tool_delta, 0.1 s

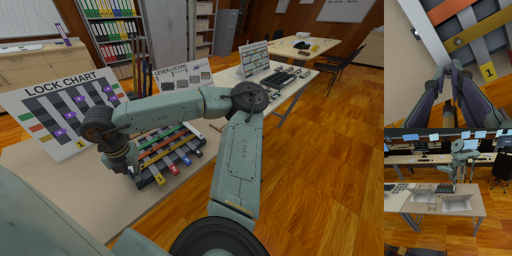R -210 442 223, 0 100 0, 98 0 20, 11. Base. Camera 514, 0 68 73, 100 0 0

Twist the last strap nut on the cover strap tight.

R500501500500500562489 B500500500
